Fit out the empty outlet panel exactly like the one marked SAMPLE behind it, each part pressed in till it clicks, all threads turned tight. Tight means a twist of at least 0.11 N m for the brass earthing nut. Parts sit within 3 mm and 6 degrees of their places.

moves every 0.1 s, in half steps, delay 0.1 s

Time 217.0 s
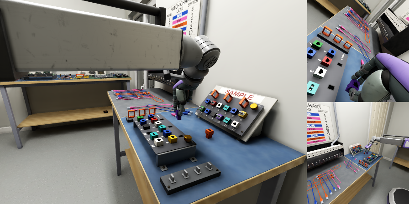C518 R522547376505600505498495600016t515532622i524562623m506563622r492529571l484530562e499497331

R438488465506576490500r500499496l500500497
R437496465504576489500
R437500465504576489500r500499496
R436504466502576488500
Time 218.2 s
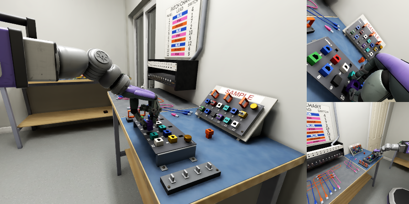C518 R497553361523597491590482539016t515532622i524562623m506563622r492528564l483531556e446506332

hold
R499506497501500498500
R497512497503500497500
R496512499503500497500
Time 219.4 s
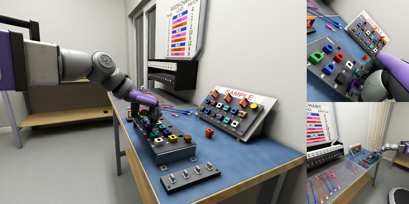C518 R497556361509600499593492537016t515532622i524562623m506563622r492528564l483531556e453506329

hold
hold
hold
R499506497t502513496i499494499m500494498r500501499
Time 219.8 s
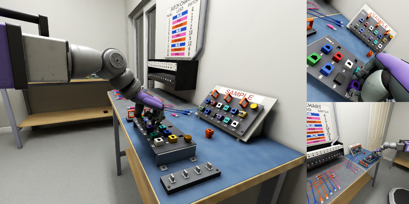C518 R498557361502600502593497537016t515531622i524562623m506563622r492528564l483531556e455505328

R499512497t501504499i500498500m500498500r500500499
R499512497t500499500i500501500m500501500r500499500
R501504498r500499500
Ri500501500m500501499
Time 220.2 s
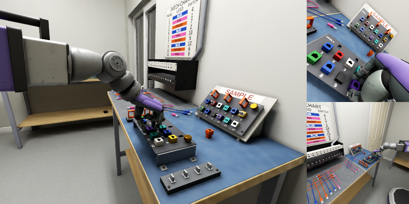C518 R498559361502600502593497537019t515530622i524563623m506564623r492528564l483531556e455507328

R499494497t500499500i500501500
R501482498497498501500t500497500i500503500m500503500
R503472499496498505500t500495500i500504500m500504500
R503476499t500497500i500504500r500501502l500500502
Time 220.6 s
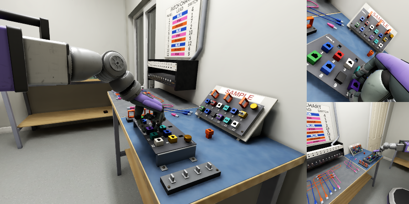C518 R498557361502600501593498537023t515528622i524565623m506566622r492527565l483531556e456504329

Ri500503500r499501505l500499505
Rr499503510l500500506
Ri500501499r499502508l500501509
Rr500502506l500501505
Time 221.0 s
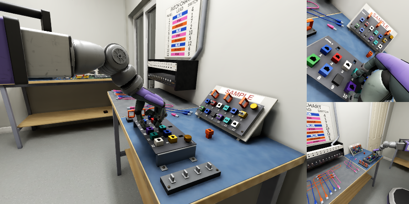C518 R499555361500600500593500538028t515526622i524569624m506569622r492529572l483531561e456503329

Rt500504500i500492499m500498501r500502505l499502508
R497500497t500505500i500495500m500497501r500501503
Rt500505500m500496500
R498500499t500505500i500497500m500495500l500500502
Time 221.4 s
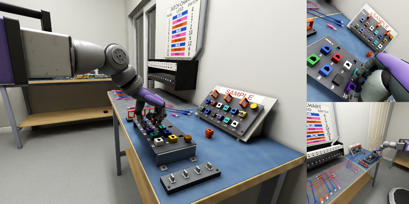C518 R498555360500600500593500538021t515529622i524564623m506567623r491531578l482533570e456503329

R500500500t500504500i500496499m500495500
Rt500504500i500496499m500495500
R499500497t500504500i500497499m500495500
Rt500504500i500499500m500495500
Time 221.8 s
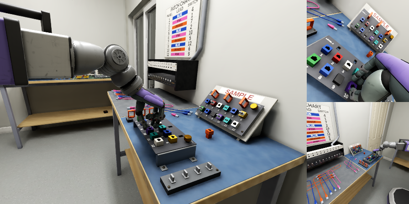C518 R498555361500600500593500538011t515534622i524560622m506561623r491531578l482532571e456503329

R499500497t500504500i500501501m500495500
Rt500504500m500495500
R499504497t500504500i500499500m500495500
R499512497t500502500i500496499
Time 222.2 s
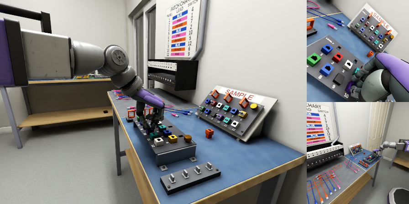C518 R498556361500600500593500538004t515538622i524560622m506554623r491531578l482532571e456504329

R499518497t500499500i500495499
R501524498i500495499
R501524498i500496499
Rt501508497i499497499m500498499
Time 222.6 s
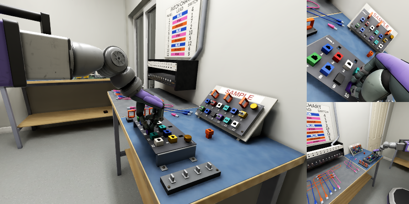C518 R498556361501600500593499538001t514538622i524555621m506552622r491531578l482532571e456504329

Rt501509497m500497498r500500498l501500498
Rm500497499r500499497
Rr500499496l501500497
R505518498m500499500
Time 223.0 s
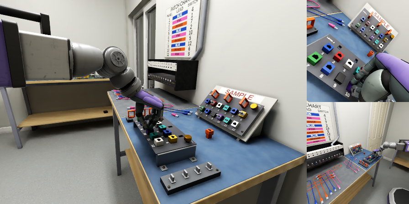C518 R498556361500600500593500538000t514540621i523552620m506550621r492531576l482532568e456505329

R503502497t501501500i500505502m500505502r500500499l501500500
R503484497t501490501i501514503m501516502r500501501l500500502
R503468497t501482501i500518502m501522502r500501503l500500503
R501458498t500482501i500515501m500519500
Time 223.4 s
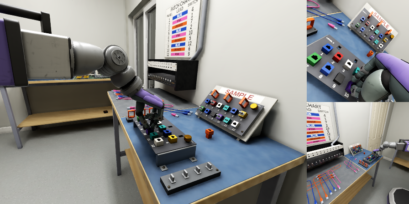C518 R498554361500600500593500538017t515532622i524564623m507563623r492531577l482532569e456502329

R499470497i500510500
hold
hold
hold
